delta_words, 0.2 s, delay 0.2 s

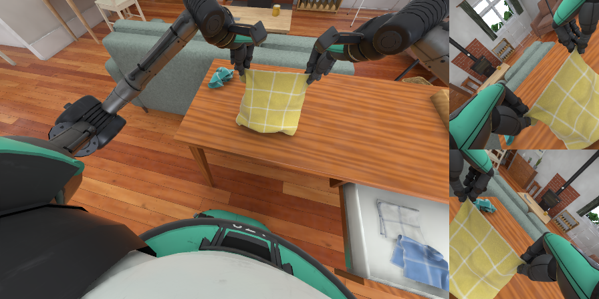R 237 287 391, -1 99 14, -10 -14 99, 0, tips 14 42 125, 20 52 126, 4 50 126, -12 46 122, -28 49 109. L 49 287 438, 8 99 11, -58 14 -80, 0, tips 13 -40 125, 21 -51 126, 4 -48 126, -12 -47 121, -27 -49 109. Base. Head 15 54. Camera 1275, -3 87 48, 100 3 0

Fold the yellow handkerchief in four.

R right 9 away 32 tipaway 1t503523491i499485494m501492496r500501500l500500500 L right 8 away 32 tipaway 1 tipright 1t504479492i499513495m501507497l500500500 B500500500
